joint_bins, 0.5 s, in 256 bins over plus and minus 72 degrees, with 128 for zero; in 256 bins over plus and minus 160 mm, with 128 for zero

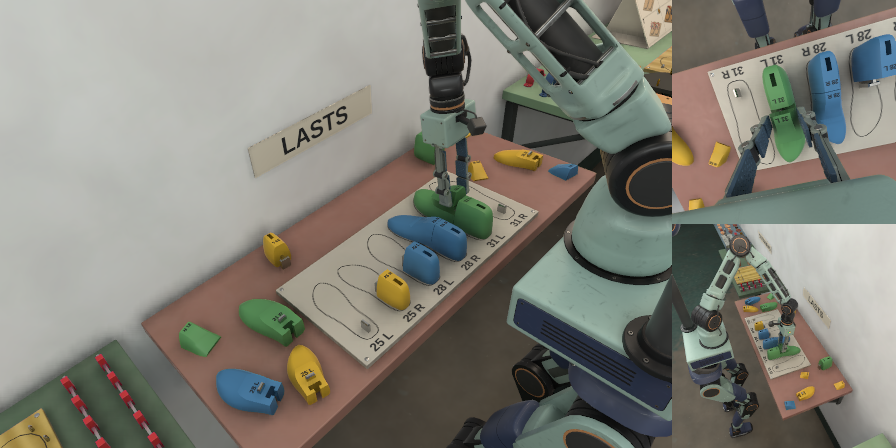R joints -32 41 -54 123 42 48 129, 378 -92 90, -15 0 -99, -1 100 0, 46. Torso joints 377. Base. Camera -107 616 724, 60 -48 -64, -68 -73 -10

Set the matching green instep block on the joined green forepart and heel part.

131 130 131 130 132 124 126 57 128 128 128 128
